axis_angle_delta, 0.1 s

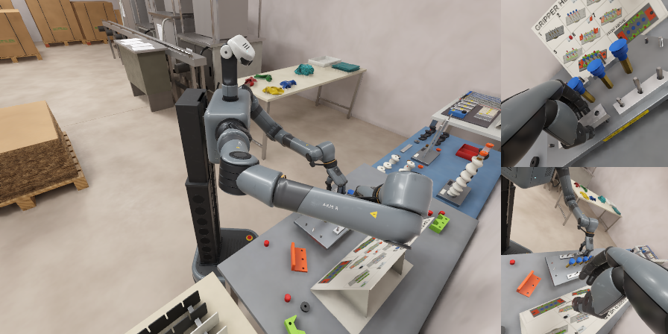R 447 -501 411, 0 1 -100, 17 98 1, 33, tips 17 22 124, 26 71 125, 6 71 124, -13 40 67. L 552 -82 105, 3 0 -100, -65 76 -2, 18, tips 17 -30 123, 25 -64 124, 6 -64 124, -14 -42 57. Base. Camera 162 -934 898, -2 79 -61, 100 4 2

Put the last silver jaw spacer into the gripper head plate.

right position: 0.0 0.0 0.0; gripper: 3.3; thumb: 0.0 0.0 0.0; index: 0.0 0.0 0.0; middle: 0.0 0.0 0.0; ring: 0.0 0.0 0.0
left position: 0.0 0.0 -1.6; rotation: -0.36 -0.93 0.00 0.1; gripper: 0.3; thumb: 0.4 -2.8 -1.0; index: -0.1 1.5 -0.5; middle: 0.0 1.2 -0.5; ring: 0.0 0.0 0.0
base: 0.0 0.0 0.0
